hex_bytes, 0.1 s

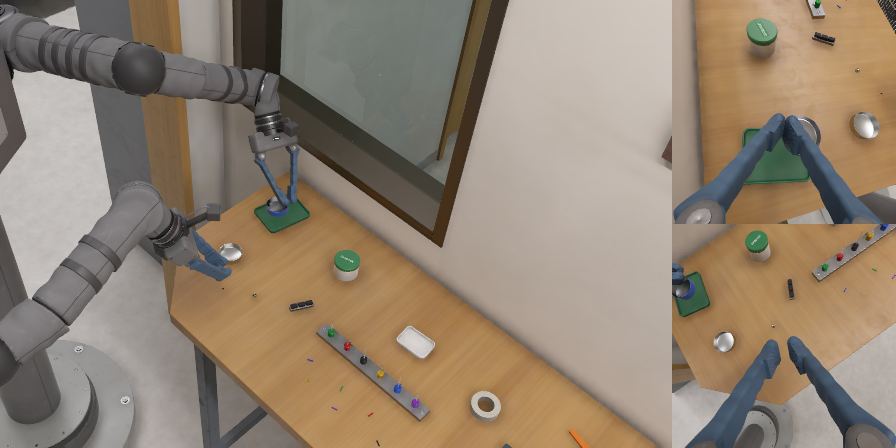R -129 1228 986, 51 84 19, 33 0 -94, 11. L -6 1308 1257, 28 75 -59, -89 -1 -45, 0. Camera 1386, 6 74 67, 100 -8 0

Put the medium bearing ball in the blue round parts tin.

800800800800800800E9479A7CD8088837D9776FFF
